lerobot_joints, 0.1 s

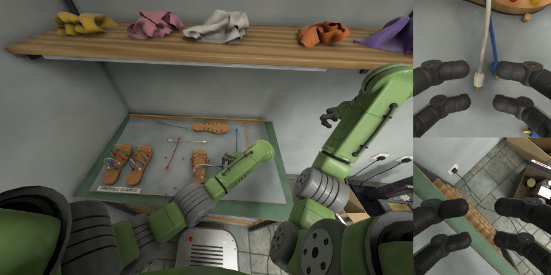R joints 31 10 76 55 104 159 -150, 517 -491 318, 30 -30 -90, -70 -71 0, 22, tips 19 -19 131, 18 19 130, -18 19 131, -18 -19 131. L joints -50 9 62 26 96 146 -11, 437 -74 60, 13 46 -88, 99 2 16, 22, tips 19 18 130, 18 -19 130, -18 -19 131, -18 19 131. Torso joints 704. Base. Camera 109 2 725, 62 4 -78, 6 -100 0
{"right_j1.pos": 31.0, "right_j2.pos": 10.3, "right_j3.pos": 76.2, "right_j4.pos": 55.0, "right_j5.pos": 104.1, "right_j6.pos": 158.6, "right_j7.pos": -150.0, "right_grip.pos": 17, "right_thumb_x.pos": 18.6, "right_thumb_y.pos": -18.8, "right_thumb_z.pos": 130.6, "right_index_x.pos": 18.4, "right_index_y.pos": 18.8, "right_index_z.pos": 130.4, "right_middle_x.pos": -18.4, "right_middle_y.pos": 18.6, "right_middle_z.pos": 130.7, "right_ring_x.pos": -18.4, "right_ring_y.pos": -18.8, "right_ring_z.pos": 130.7, "left_j1.pos": -50.1, "left_j2.pos": 8.5, "left_j3.pos": 61.8, "left_j4.pos": 26.5, "left_j5.pos": 96.0, "left_j6.pos": 146.2, "left_j7.pos": -11.4, "left_grip.pos": 17, "left_thumb_x.pos": 18.6, "left_thumb_y.pos": 18.5, "left_thumb_z.pos": 130.4, "left_index_x.pos": 18.4, "left_index_y.pos": -19.1, "left_index_z.pos": 130.2, "left_middle_x.pos": -18.4, "left_middle_y.pos": -18.5, "left_middle_z.pos": 130.7, "left_ring_x.pos": -18.4, "left_ring_y.pos": 18.7, "left_ring_z.pos": 130.6, "t1.pos": 704.4, "forward.pos": 0.0, "left.pos": 0.0, "turn_left.pos": 0.0}

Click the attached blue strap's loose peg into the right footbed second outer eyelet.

{"right_j1.pos": 31.0, "right_j2.pos": 10.3, "right_j3.pos": 76.2, "right_j4.pos": 55.0, "right_j5.pos": 104.1, "right_j6.pos": 158.6, "right_j7.pos": -150.0, "right_grip.pos": 17, "right_thumb_x.pos": 18.7, "right_thumb_y.pos": -18.9, "right_thumb_z.pos": 130.7, "right_index_x.pos": 18.4, "right_index_y.pos": 18.7, "right_index_z.pos": 130.5, "right_middle_x.pos": -18.4, "right_middle_y.pos": 19.2, "right_middle_z.pos": 130.4, "right_ring_x.pos": -18.4, "right_ring_y.pos": -19.0, "right_ring_z.pos": 130.4, "left_j1.pos": -50.7, "left_j2.pos": 9.2, "left_j3.pos": 60.2, "left_j4.pos": 25.2, "left_j5.pos": 94.5, "left_j6.pos": 145.1, "left_j7.pos": -11.4, "left_grip.pos": 17, "left_thumb_x.pos": 18.7, "left_thumb_y.pos": 19.0, "left_thumb_z.pos": 130.4, "left_index_x.pos": 18.4, "left_index_y.pos": -19.9, "left_index_z.pos": 130.0, "left_middle_x.pos": -18.4, "left_middle_y.pos": -18.8, "left_middle_z.pos": 130.6, "left_ring_x.pos": -18.4, "left_ring_y.pos": 18.7, "left_ring_z.pos": 130.7, "t1.pos": 704.4, "forward.pos": 0.0, "left.pos": 0.0, "turn_left.pos": 0.0}
